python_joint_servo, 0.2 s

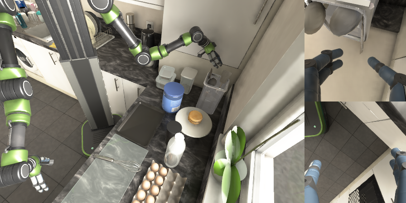R joints 0 39 37 0 -116 0, 600 -220 36, 0 0 -100, 100 0 0, 126, tips 0 -75 146, 12 74 147, -12 74 147. L joints 76 26 94 2 -67 -102, 333 856 325, 76 36 -55, -57 78 -27, 46, tips 0 32 145, 12 -31 147, -12 -31 147. Torso joints 816. Camera 985 186 873, -63 23 -75, 30 95 4
right.servo_j([0.001, 0.683, 0.638, -0.001, -2.019, -0.001])
right.gripper.move(0.126)
right.move_thumb(0.000, -0.075, 0.146)
right.move_index(0.012, 0.074, 0.147)
right.move_middle(-0.012, 0.074, 0.147)
left.servo_j([1.333, 0.453, 1.648, 0.031, -1.167, -1.778])
left.gripper.move(0.046)
left.move_thumb(0.000, 0.032, 0.145)
left.move_index(0.012, -0.031, 0.147)
left.move_middle(-0.012, -0.031, 0.147)
torso.move(0.816)

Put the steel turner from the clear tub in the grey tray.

left.servo_j([1.331, 0.449, 1.635, 0.028, -1.142, -1.773])
